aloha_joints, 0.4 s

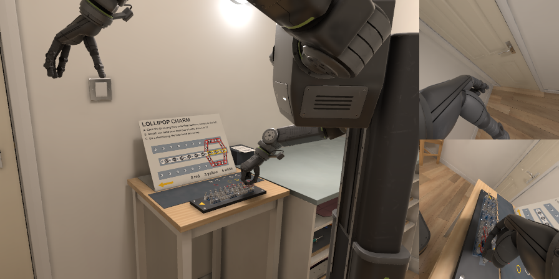R joints -55 11 34 116 70 -49 -63, 161 -373 39, 0 0 -100, 94 34 0, 0, tips 15 35 91, 16 44 92, 6 37 55, -8 35 49, -18 34 45. L joints 123 28 -112 98 83 -67 72, 569 71 460, 0 0 -100, -100 0 0, 81, tips 13 10 103, 18 -89 104, 3 -89 105, -11 -90 102, -24 -88 86. Torso joints 859. Base. Camera 238 682 466, 7 -97 -23, -100 -8 1
[2.154, 0.485, -1.956, 1.712, 1.450, -1.171, 1.262, 1.00, 0.013, 0.010, 0.103, 0.018, -0.089, 0.104, 0.003, -0.089, 0.105, -0.011, -0.090, 0.102, -0.024, -0.088, 0.086, -0.968, 0.190, 0.598, 2.025, 1.222, -0.863, -1.105, 0.00, 0.015, 0.035, 0.091, 0.016, 0.044, 0.092, 0.006, 0.037, 0.055, -0.008, 0.035, 0.049, -0.018, 0.034, 0.045, 0.859, 0.000, 0.000, 0.000]

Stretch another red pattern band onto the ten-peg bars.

[2.158, 0.492, -1.956, 1.723, 1.449, -1.172, 1.266, 1.00, 0.013, 0.010, 0.103, 0.018, -0.089, 0.104, 0.003, -0.089, 0.105, -0.011, -0.090, 0.102, -0.024, -0.088, 0.086, -0.973, 0.185, 0.598, 2.027, 1.225, -0.860, -1.113, 0.00, 0.015, 0.043, 0.087, 0.018, 0.037, 0.089, 0.006, 0.038, 0.053, -0.008, 0.036, 0.048, -0.018, 0.035, 0.043, 0.859, 0.000, 0.000, 0.000]
